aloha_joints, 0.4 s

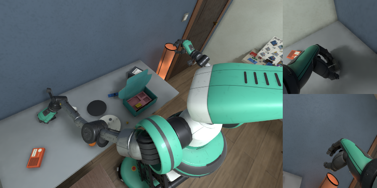R joints 4 67 8 125 -155 27 -134, 545 -301 403, 81 15 -56, 55 10 83, 28, tips 14 16 124, 21 58 125, 4 59 125, -10 40 66, -21 39 60. L joints 48 34 -16 34 -3 -69 100, 549 620 22, 25 6 -97, 26 -97 1, 50, tips 17 5 124, 21 -61 125, 4 -59 124, -10 -40 67, -21 -38 61. Torso joints 355. Base. Camera -63 390 904, 49 -40 -78, -47 -87 15
[0.841, 0.596, -0.282, 0.593, -0.050, -1.196, 1.751, 0.52, 0.017, 0.005, 0.124, 0.021, -0.061, 0.125, 0.004, -0.059, 0.124, -0.010, -0.040, 0.067, -0.021, -0.038, 0.061, 0.062, 1.161, 0.141, 2.185, -2.704, 0.477, -2.341, 0.29, 0.014, 0.016, 0.124, 0.021, 0.058, 0.125, 0.004, 0.059, 0.125, -0.010, 0.040, 0.066, -0.021, 0.039, 0.060, 0.355, 0.000, 0.000, 0.000]

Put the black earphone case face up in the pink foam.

[0.842, 0.596, -0.282, 0.593, -0.050, -1.196, 1.751, 0.36, 0.018, -0.006, 0.124, 0.021, -0.055, 0.123, 0.004, -0.053, 0.121, -0.010, -0.040, 0.067, -0.021, -0.038, 0.061, 0.063, 1.161, 0.141, 2.185, -2.704, 0.477, -2.341, 0.29, 0.015, 0.016, 0.124, 0.021, 0.058, 0.125, 0.004, 0.059, 0.125, -0.010, 0.040, 0.066, -0.021, 0.039, 0.060, 0.355, 0.000, 0.000, 0.000]
